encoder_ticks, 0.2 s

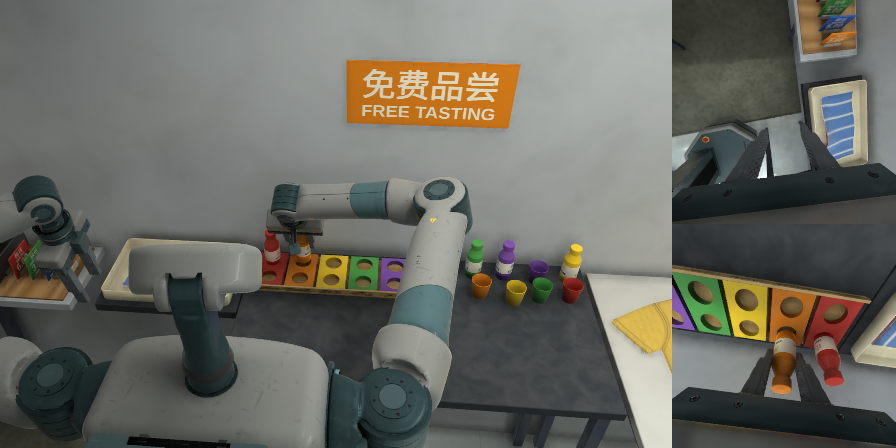R joints 98 16 -105 96 -115 72 -93, 721 -15 85, 50 0 -86, 0 100 0, 39. L joints 99 79 -78 133 97 -98 -35, 438 400 189, 18 0 -98, 98 -1 18, 59. Torso joints 619. Base. Camera -409 -211 1076, 77 7 -63, 8 -100 -1
3164,2234,853,3141,743,2872,986,39,3170,2943,1161,3566,3150,936,1644,59,619,0,0,2048

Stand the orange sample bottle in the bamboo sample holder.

3159,2234,849,3143,736,2870,991,35,3170,2943,1161,3566,3150,936,1644,59,619,0,0,2048
